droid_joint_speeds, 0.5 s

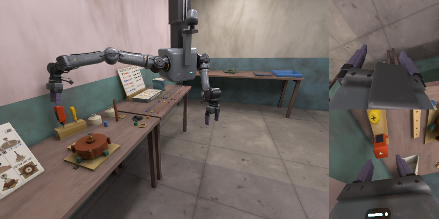R joints 34 112 -100 33 -36 58 116, -48 -963 1065, 9 -24 -97, 92 39 -1, 64. L joints 24 -10 -41 89 21 -115 26, 462 -45 867, 0 0 -100, 7 -100 0, 94. Torso joints 406. Base. Camera 1132 -845 1374, -79 48 -38, 53 85 -3

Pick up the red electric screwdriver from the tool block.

[0.06, -0.06, -0.13, -0.12, 0.05, 0.09, 0.04, 0.32, 0.00, 0.00, 0.00, 0.00, 0.00, 0.00, 0.00, 0.00, 0.000, 0.000, 0.000, 0.000]
